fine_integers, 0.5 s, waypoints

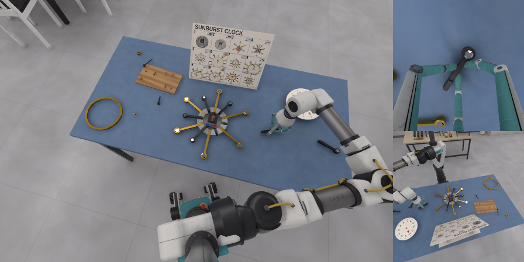R 394 -499 838, 0 0 -100, -100 2 0, 18, tips 0 -10 197, 16 9 199, -16 8 200. Base. Camera 137 -24 1753, 35 -7 -93, -22 -98 -1
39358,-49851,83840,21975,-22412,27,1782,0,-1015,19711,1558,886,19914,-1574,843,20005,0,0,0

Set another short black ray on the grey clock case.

42060,-42386,86544,20364,-24417,-605,331,0,-161,19429,1447,188,19768,-1365,3,19823,16,-16,2
